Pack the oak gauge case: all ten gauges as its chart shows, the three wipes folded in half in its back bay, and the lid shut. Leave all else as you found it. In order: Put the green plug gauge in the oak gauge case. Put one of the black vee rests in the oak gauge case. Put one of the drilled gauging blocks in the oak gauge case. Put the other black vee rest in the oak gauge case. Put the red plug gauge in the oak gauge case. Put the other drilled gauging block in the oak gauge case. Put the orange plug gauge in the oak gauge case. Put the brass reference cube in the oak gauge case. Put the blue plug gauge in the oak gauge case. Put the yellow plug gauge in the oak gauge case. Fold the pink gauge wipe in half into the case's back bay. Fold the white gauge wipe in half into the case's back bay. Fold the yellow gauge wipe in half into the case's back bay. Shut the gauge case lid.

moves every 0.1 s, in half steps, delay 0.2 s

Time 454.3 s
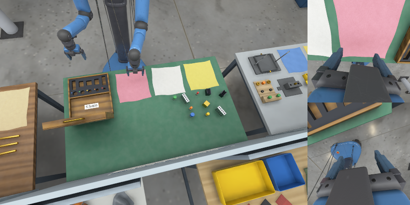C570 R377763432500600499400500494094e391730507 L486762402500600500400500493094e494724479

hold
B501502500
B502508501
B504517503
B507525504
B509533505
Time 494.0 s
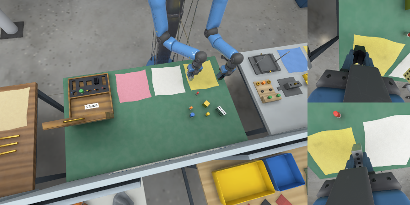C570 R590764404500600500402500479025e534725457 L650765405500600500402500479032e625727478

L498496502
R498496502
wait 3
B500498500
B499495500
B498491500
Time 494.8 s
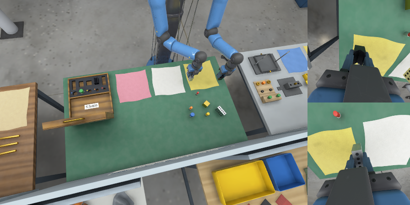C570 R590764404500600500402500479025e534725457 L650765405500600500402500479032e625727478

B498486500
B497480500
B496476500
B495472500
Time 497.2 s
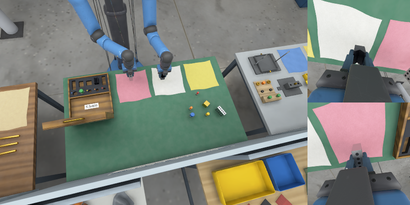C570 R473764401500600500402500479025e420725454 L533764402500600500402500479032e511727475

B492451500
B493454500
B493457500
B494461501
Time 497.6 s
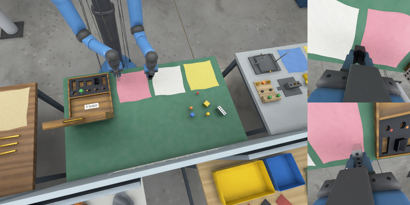C570 R453764400500600500402500479025e397725453 L512764401500600500402500479032e488727474

B494464501
B495468500
B496473500
B496478500
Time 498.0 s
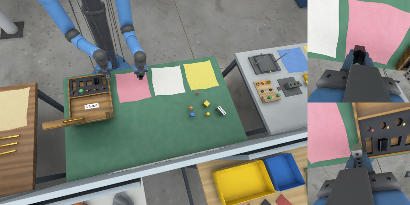C570 R433764399500600500402500479025e379725452 L493765401500600500402500479032e470727473

B497482500
B498487500
B499492500
hold
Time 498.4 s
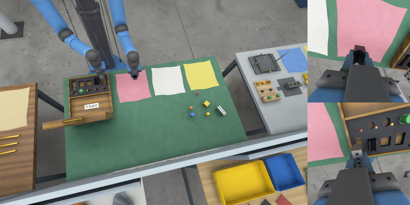C570 R423764399500600500402500479025e368725452 L483764400500600500402500479032e459727473

hold
hold
hold
L498496502
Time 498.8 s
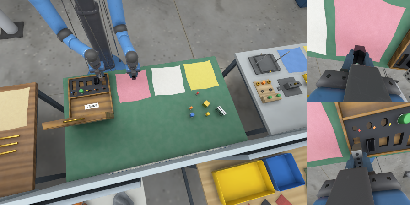C570 R422764399500600500402500479025e366725452 L482765400500600500402500479032e457727473

hold
hold
hold
hold
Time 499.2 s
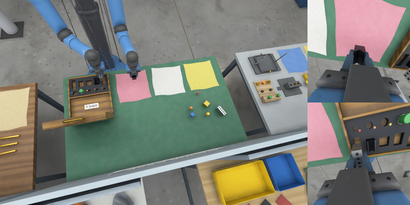C570 R422764399500600500402500479025e366725452 L482765400500600500402500479032e457727473

hold
R502504500
R502514496
R502526496
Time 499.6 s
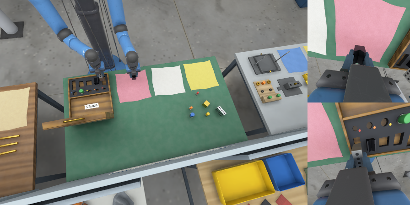C570 R422764399500600500402500479025e366725452 L482765400500600500402500479032e457727473

R502532496
R500532498
R498528500
R498518502
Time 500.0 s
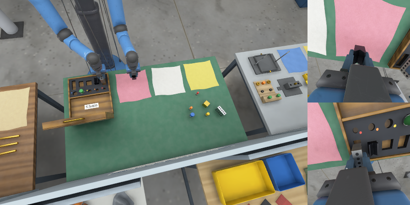C570 R423770398500600500402500479025e366725452 L482765400500600500402500479032e457727473

R500508502
R500502502
hold
hold
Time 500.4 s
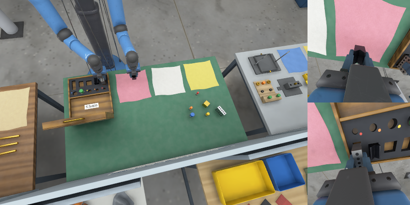C570 R423775398500600500402500479025e365725452 L482765400500600500402500479032e457727473

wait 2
R498498502
hold
R500500502
R500502500
R500504500
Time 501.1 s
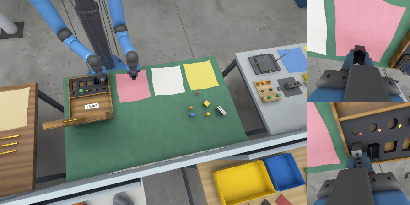C570 R423776398500600500402500479025e365725452 L482765400500600500402500479032e457727473

R500502502
R500500502
R498500502
hold
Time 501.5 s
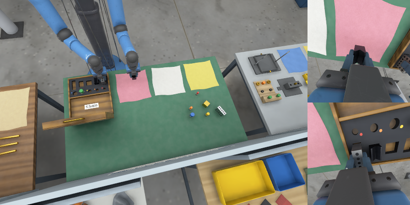C570 R423777398500600500402500479025e365725452 L482765400500600500402500479032e457727473

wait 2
R500496502
R500500502
R500504502
R500506502
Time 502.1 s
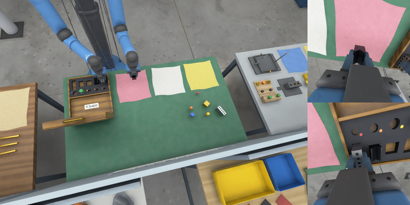C570 R423778398500600500402500479025e365725453 L482765400500600500402500479032e457727473

R498506502
R498506502
R498504502
R500500502
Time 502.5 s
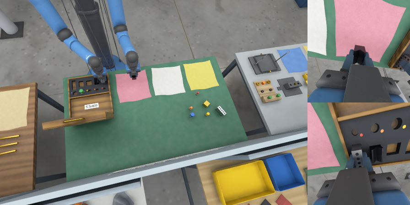C570 R423780398500600500402500479025e365725453 L482765400500600500402500479032e457727473

hold
R500496502
hold
hold
R500500502500500500510
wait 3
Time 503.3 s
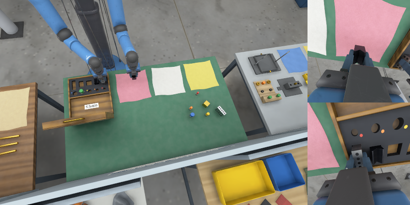C570 R423781398500600500402500479025e365725453 L482765400500600500402500479032e457727473

hold
hold
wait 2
R498490500
R498478500
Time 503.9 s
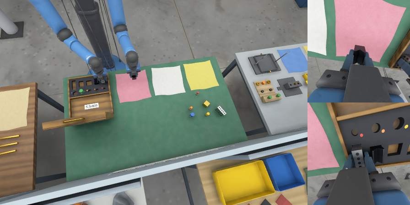C570 R423781398500600500402500479035e365725453 L482765400500600500402500479032e457727473

R500462500
R498448500
R492446498
R480452496 L498496500
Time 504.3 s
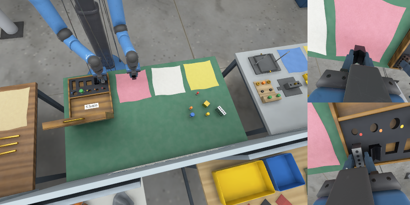C570 R423776398500600500402500479035e365725452 L482765400500600500402500479032e457727473

R460466490 L488496500
R442480483 L472496498
R428492479 L450496495
R420498475 L430496493
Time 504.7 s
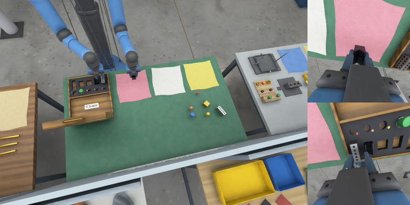C570 R419766396500600500402500479035e364725452 L481765400500600500402500479032e457727473

R418500475 L420498491
R418498477 L416498491
R420498477 L416496491
R420498475 L418496491
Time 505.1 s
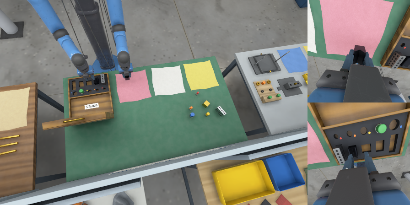C570 R402765391500600500402500479035e357727454 L467765399500600500402500479032e454728474

R420500475 L418498491
R418500475 L416498491
R418498475 L418496491
R420498477 L418496491
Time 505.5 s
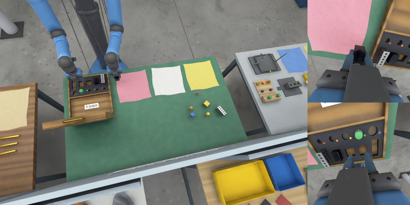C570 R386765386500600500402500479035e352728455 L451765397500600500402500479032e450728473

R420500477 L416498491
R420500477 L416498491
R418498475 L418496489
R420498475 L418496489
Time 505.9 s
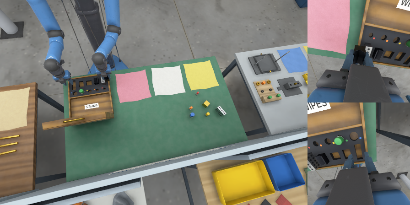C570 R366765380500600500402500479035e349728455 L431765395500600500402500479032e446727470

R420498475 L416496491
R420498475 L418496491
R422498477 L418498491
R428498479 L418498491
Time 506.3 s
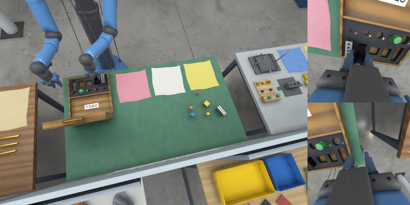C570 R348765374500600500402500479035e345727451 L412765392500600500402500479032e440725465

R448498483 L420498493
R468498490 L422502493
R484498496 L434516493
L450530495
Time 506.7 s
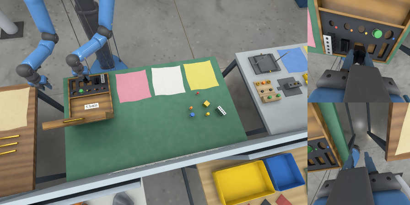C570 R333765370500600500402500479035e342726447 L394766390500600500402500479032e432721459

R502500502 L470538498
L486538500
L496528500
L500516500
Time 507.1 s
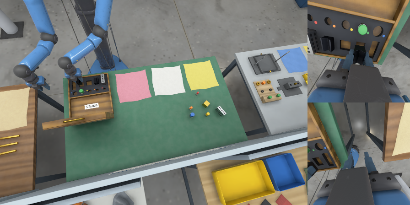C570 R331765369500600500402500479035e341726446 L382772389500600500402500479032e426718456

L500506500
hold
hold
hold
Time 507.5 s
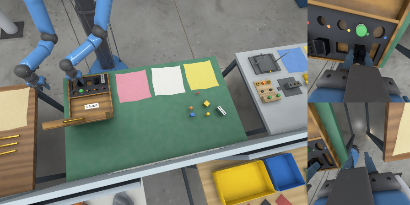C570 R331765369500600500402500479035e341726446 L382777389500600500402500479032e426718455

hold
hold
hold
R502498500 L502496500
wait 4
L500498502
L500500504
L500502504
L500504502
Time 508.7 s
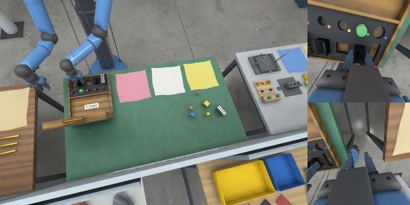C570 R332765369500600500402500479035e341726446 L382777389500600500402500479032e426718456

L500506500
L500504500
R500500500
hold
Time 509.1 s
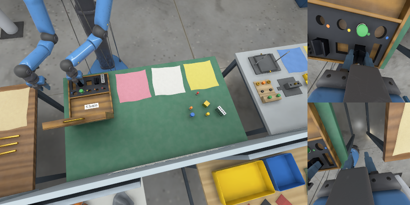C570 R332765369500600500402500479035e341726446 L382779389500600500402500479032e426718456

hold
hold
L500500502
L500502502
L500504500
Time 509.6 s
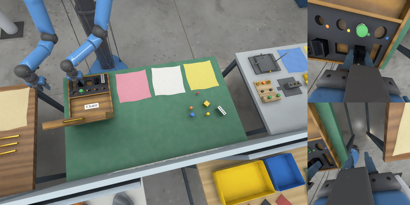C570 R331765369500600500402500479035e341726446 L382779389500600500402500479032e426718456

L500506500
L500506500
L500508500
L500506502
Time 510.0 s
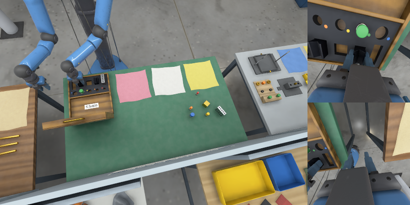C570 R332765369500600500402500479035e341726446 L382781389500600500402500479032e426718456

hold
L500498500
L500498500
hold
hold
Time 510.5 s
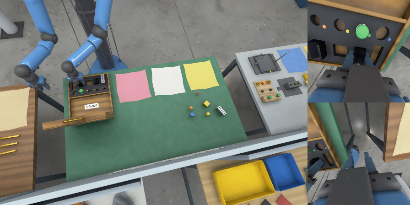C570 R332765369500600500402500479035e341726446 L382783389500600500402500479032e426718456

L500500502500500500510
hold
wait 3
L500500500
hold
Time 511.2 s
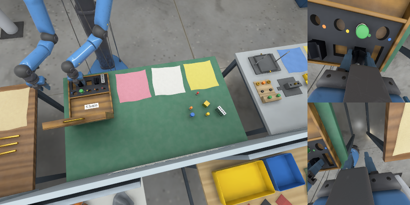C570 R332765369500600500402500479035e341726446 L382783389500600500402500479042e426718456

hold
L500490500
L500478500
L502462500
L504448500
